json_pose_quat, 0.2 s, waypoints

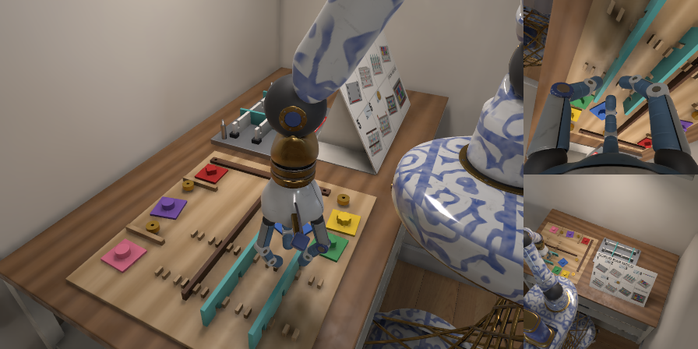R 333 267 78, 0 0 -100, 100 2 0, 28, tips 0 -22 147, 19 11 147, -19 11 147. Base. Camera 170 639 522, 40 -70 -59, -87 -48 -2
{"arm": {"position": [0.333, 0.267, 0.078], "rotation": [0.003, -0.698, -0.716, 0.001], "gripper": 0.028, "thumb": [0.000, -0.022, 0.147], "index": [0.019, 0.011, 0.147], "middle": [-0.019, 0.011, 0.147]}, "base": [0.000, 0.000, 0.000]}

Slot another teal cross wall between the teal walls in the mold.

{"arm": {"position": [0.333, 0.268, 0.076], "rotation": [0.002, -0.701, -0.714, 0.001], "thumb": [0.000, -0.023, 0.147], "index": [0.020, 0.011, 0.146], "middle": [-0.019, 0.012, 0.147]}, "base": [0.000, 0.000, -0.001]}
